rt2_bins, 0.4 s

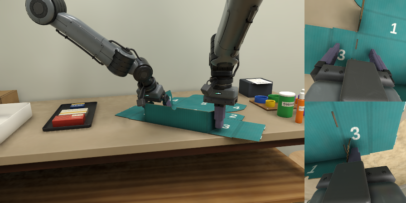R 225 -166 29, 1 0 -100, -7 -100 0, 0. L 307 99 20, 51 -3 -86, -6 -100 0, 94. Base. Camera -501 -320 317, 84 46 -28, 47 -88 -4

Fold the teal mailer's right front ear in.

0 137 162 128 128 128 128 254 128 128 128 128 128 128 0 128 128 128
